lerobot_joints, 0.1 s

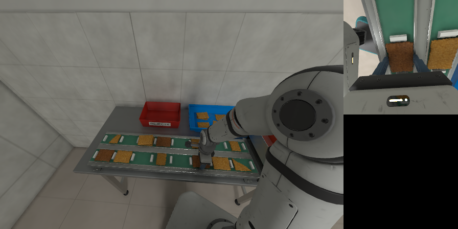R joints -35 14 141 0 26 100, 324 189 58, -1 0 -100, 90 43 -1, 69. Torso joints 490. Base. Head 29 44. Camera -5 191 686, 63 36 -69, 49 -87 0
{"j1.pos": -35.5, "j2.pos": 14.0, "j3.pos": 140.6, "j4.pos": 0.3, "j5.pos": 25.8, "j6.pos": 99.9, "grip.pos": 63, "t1.pos": 490.2, "forward.pos": 0.0, "left.pos": 0.0, "turn_left.pos": 0.0, "pan.pos": 29.4, "tilt.pos": 43.6}

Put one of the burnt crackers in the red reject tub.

{"j1.pos": -35.5, "j2.pos": 13.2, "j3.pos": 140.5, "j4.pos": 0.3, "j5.pos": 26.7, "j6.pos": 99.9, "grip.pos": 61, "t1.pos": 490.2, "forward.pos": 0.2, "left.pos": 0.0, "turn_left.pos": 0.0, "pan.pos": 29.4, "tilt.pos": 43.6}
